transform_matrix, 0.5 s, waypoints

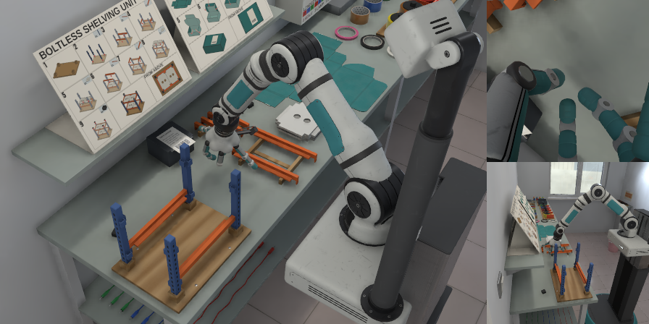R 639 -170 96, 24 -14 -96, 6 99 -13, 21, tips 0 -19 147, 113 -37 129, 11 15 147, -11 15 146, -109 -35 133. Base. Camera -208 927 1417, 41 -59 -70, -82 -57 1
matrix: -0.970 0.058 0.237 0.639 0.025 0.990 -0.139 -0.170 -0.242 -0.129 -0.962 0.096; gripper: 0.021; thumb: 0.000 -0.019 0.147; index: 0.113 -0.037 0.129; middle: 0.011 0.015 0.147; ring: -0.011 0.015 0.146; little: -0.109 -0.035 0.133
base: 0.000 0.000 0.000

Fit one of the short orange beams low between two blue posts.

matrix: -0.970 0.059 0.234 0.642 0.027 0.990 -0.135 -0.176 -0.240 -0.125 -0.963 0.093; thumb: 0.000 -0.019 0.146; middle: 0.012 0.015 0.146; little: -0.112 -0.037 0.130
base: 0.053 -0.102 -0.001
